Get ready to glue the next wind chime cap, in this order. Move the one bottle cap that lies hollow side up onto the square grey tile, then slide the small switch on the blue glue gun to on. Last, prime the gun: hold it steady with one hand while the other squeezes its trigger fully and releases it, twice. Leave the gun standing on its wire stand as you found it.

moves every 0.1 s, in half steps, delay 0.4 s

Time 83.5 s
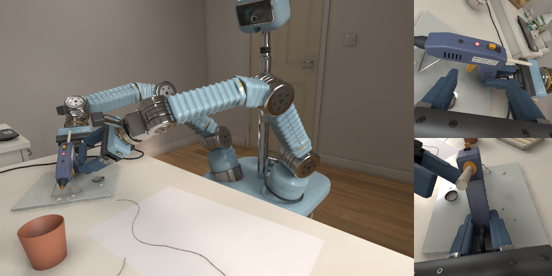C517 R402566412527556421405500468025e448529510 L415556403413546517485441580079e539523428

hold
hold
hold
hold
hold
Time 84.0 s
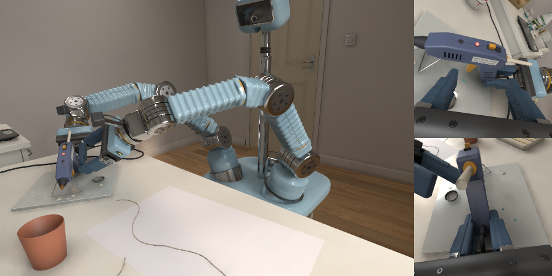C517 R402566412527556421405500468025e448529510 L415556403413546517485441580079e539523428

hold
hold
hold
hold
hold
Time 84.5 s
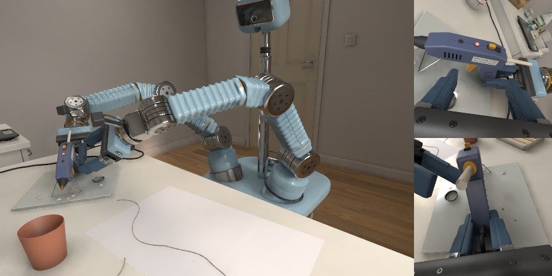C517 R402566412527556421405500468025e448529510 L415556403413546517485441580079e539523428

hold
hold
hold
hold
hold
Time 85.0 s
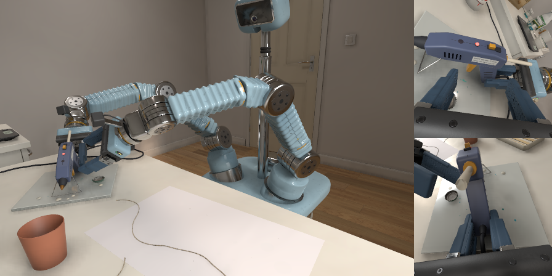C517 R402566412527556421405500468025e448529510 L415556403413546517485441580079e539523428

hold
hold
hold
hold
hold
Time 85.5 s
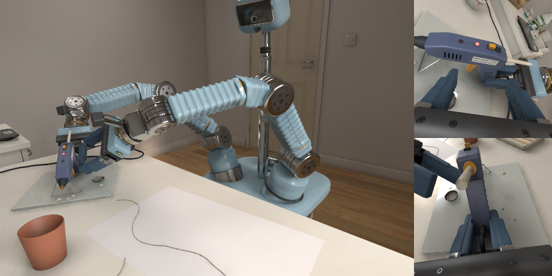C517 R402566412527556421405500468025e448529510 L415556403413546517485441580079e539523428

hold
hold
hold
hold
hold
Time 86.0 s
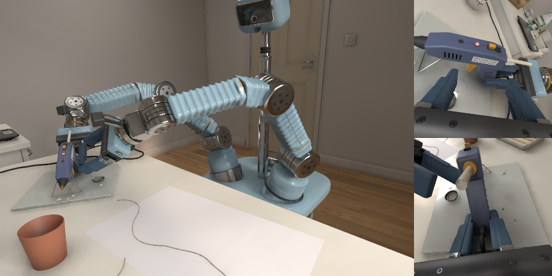C517 R402566412527556421405500468025e448529510 L415556403413546517485441580079e539523428

hold
hold
hold
hold
hold
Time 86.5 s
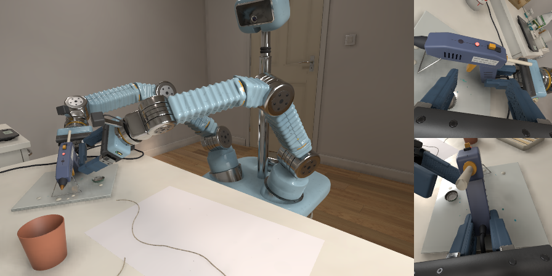C517 R402566412527556421405500468025e448529510 L415556403413546517485441580079e539523428

hold
hold
hold
hold
hold
